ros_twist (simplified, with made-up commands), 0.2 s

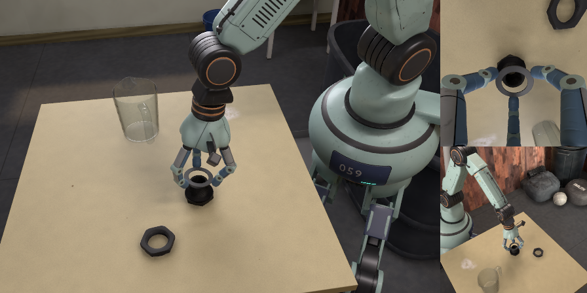R 346 -284 839, 12 -9 -99, 9 -99 10, 55, tips 0 -34 146, 32 18 146, -32 18 146. Camera 848 2 1429, -67 -32 -67, -43 90 -1

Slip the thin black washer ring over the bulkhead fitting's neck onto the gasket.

twist: {linear: {x: -0.002, y: 0.002, z: -0.008}, angular: {x: 0.00, y: 0.00, z: 0.00}}
gripper: {position: 0.041}
thumb: {thumb_x: 0.000, thumb_y: 0.000, thumb_z: 0.000}
index: {index_x: 0.000, index_y: 0.000, index_z: 0.000}
middle: {middle_x: 0.000, middle_y: 0.000, middle_z: 0.000}
